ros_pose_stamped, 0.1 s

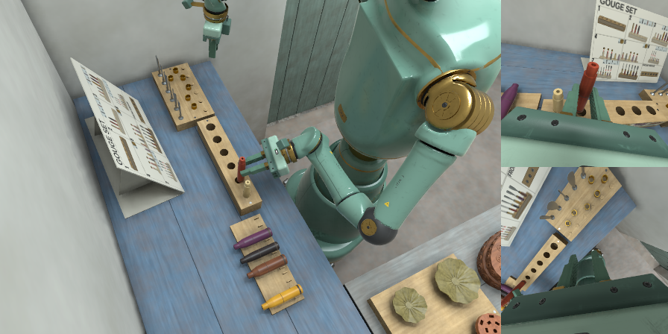R 498 -263 1016, 6 -2 -100, -34 -94 -1, 26. L 469 100 895, 94 3 -35, 3 -100 1, 21. Base. Camera 621 643 1814, -16 -50 -85, -98 21 6
right_pose: {position: {x: 0.4979, y: -0.2629, z: 1.0164}, orientation: {x: 0.985, y: -0.172, z: 0.032, w: 0.002}}
right_gripper: {position: 0.0261}
left_pose: {position: {x: 0.4695, y: 0.1001, z: 0.8945}, orientation: {x: -0.822, y: -0.015, z: -0.569, w: 0.006}}
left_gripper: {position: 0.0207}
base: {forward: 0.0000, left: 0.0000, turn_left: 0.000}

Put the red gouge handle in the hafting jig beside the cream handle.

right_pose: {position: {x: 0.4979, y: -0.2628, z: 1.0164}, orientation: {x: 0.985, y: -0.172, z: 0.032, w: 0.002}}
left_pose: {position: {x: 0.4714, y: 0.0971, z: 0.8913}, orientation: {x: -0.822, y: -0.015, z: -0.569, w: 0.007}}
left_gripper: {position: 0.0002}
